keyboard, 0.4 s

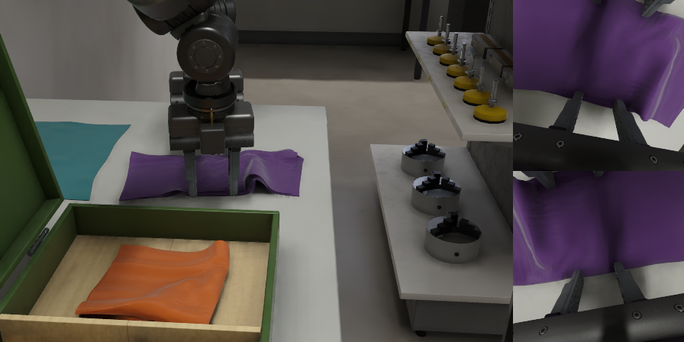R -76 416 925, 1 100 -10, -99 0 -11, 46. L -61 418 798, -1 100 10, 99 0 11, 46. Base. Camera 432, 0 44 90, 100 0 0

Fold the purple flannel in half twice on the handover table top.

R> a1 f3
